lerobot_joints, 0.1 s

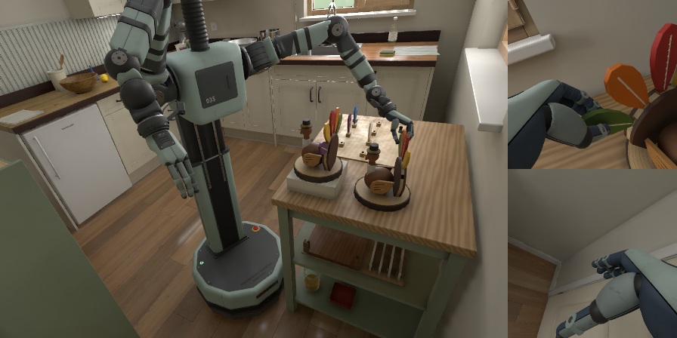R joints 156 -14 -41 128 -42 -1 -11, 453 -295 355, 0 0 -100, 100 0 0, 81, tips 13 -10 103, 18 89 104, 3 90 105, -11 90 102. L joints 120 50 -17 83 -37 6 -6, 541 477 168, 34 -45 -82, -87 -49 -9, 7, tips 13 -27 104, 20 -48 105, 4 -46 105, -8 -36 47. Torso joints 812. Base. Camera 977 -443 699, -71 45 -55, 60 80 -11
{"right_j1.pos": 155.9, "right_j2.pos": -14.2, "right_j3.pos": -40.9, "right_j4.pos": 128.1, "right_j5.pos": -41.6, "right_j6.pos": -0.5, "right_j7.pos": -11.4, "right_grip.pos": 100, "right_thumb_x.pos": 12.5, "right_thumb_y.pos": -10.3, "right_thumb_z.pos": 103.3, "right_index_x.pos": 17.7, "right_index_y.pos": 89.0, "right_index_z.pos": 104.3, "right_middle_x.pos": 3.3, "right_middle_y.pos": 89.6, "right_middle_z.pos": 105.3, "right_ring_x.pos": -10.5, "right_ring_y.pos": 89.9, "right_ring_z.pos": 102.2, "left_j1.pos": 119.7, "left_j2.pos": 49.5, "left_j3.pos": -17.3, "left_j4.pos": 82.9, "left_j5.pos": -37.1, "left_j6.pos": 6.3, "left_j7.pos": -6.3, "left_grip.pos": 9, "left_thumb_x.pos": 12.7, "left_thumb_y.pos": -27.3, "left_thumb_z.pos": 104.1, "left_index_x.pos": 19.8, "left_index_y.pos": -48.2, "left_index_z.pos": 105.2, "left_middle_x.pos": 3.9, "left_middle_y.pos": -46.3, "left_middle_z.pos": 105.4, "left_ring_x.pos": -8.1, "left_ring_y.pos": -35.7, "left_ring_z.pos": 47.0, "t1.pos": 812.2, "forward.pos": 0.0, "left.pos": 0.0, "turn_left.pos": 0.0}

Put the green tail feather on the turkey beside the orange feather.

{"right_j1.pos": 156.0, "right_j2.pos": -14.3, "right_j3.pos": -40.9, "right_j4.pos": 128.2, "right_j5.pos": -41.6, "right_j6.pos": -0.5, "right_j7.pos": -11.4, "right_grip.pos": 100, "right_thumb_x.pos": 12.5, "right_thumb_y.pos": -10.3, "right_thumb_z.pos": 103.3, "right_index_x.pos": 17.8, "right_index_y.pos": 89.0, "right_index_z.pos": 104.3, "right_middle_x.pos": 3.3, "right_middle_y.pos": 89.6, "right_middle_z.pos": 105.3, "right_ring_x.pos": -10.6, "right_ring_y.pos": 89.9, "right_ring_z.pos": 102.2, "left_j1.pos": 119.5, "left_j2.pos": 49.6, "left_j3.pos": -17.2, "left_j4.pos": 82.7, "left_j5.pos": -37.1, "left_j6.pos": 6.2, "left_j7.pos": -6.3, "left_grip.pos": 28, "left_thumb_x.pos": 12.7, "left_thumb_y.pos": -18.3, "left_thumb_z.pos": 104.1, "left_index_x.pos": 19.8, "left_index_y.pos": -57.2, "left_index_z.pos": 105.2, "left_middle_x.pos": 3.9, "left_middle_y.pos": -57.3, "left_middle_z.pos": 105.4, "left_ring_x.pos": -8.1, "left_ring_y.pos": -34.7, "left_ring_z.pos": 51.0, "t1.pos": 812.2, "forward.pos": 0.0, "left.pos": 0.1, "turn_left.pos": 0.0}
